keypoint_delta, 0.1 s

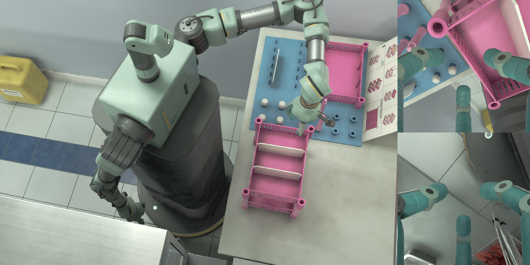R -452 1949 420, 1 100 8, 100 0 -1, 40, tips 0 -28 147, 24 14 147, -24 14 147. L 232 1297 579, -5 100 -3, -23 -5 -97, 48, tips 0 32 146, 27 -16 147, -28 -16 146. Base. Camera 2428, -8 92 39, 100 8 0

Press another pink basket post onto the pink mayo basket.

R500500500496500500505500500t500500500m500500500 L527527564512504510507499502t500500500i500500500m500500500 B500500500
